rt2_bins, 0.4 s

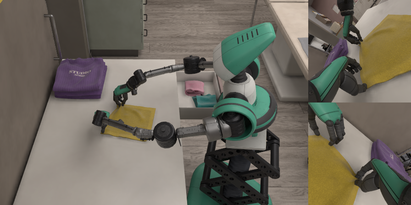R 680 -44 827, 4 0 -100, 98 18 4, 1, tips 15 36 125, 21 51 125, 9 53 127, -13 47 121, -28 49 110. L 706 146 825, 18 -7 -98, -17 98 -10, 45, tips 15 -17 125, 21 -76 125, 4 -76 125, -12 -76 121, -27 -79 109. Base. Camera 134 1310 2139, 19 -72 -67, -97 -26 1

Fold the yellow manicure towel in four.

0 128 126 128 128 128 128 255 128 128 128 128 128 128 128 128 128 128 128 128 128 128 128 124 132 142 126 138 161 132 128 127 128 128 128 128 128 128 128 128 128 128 128 128 128 128 128 128
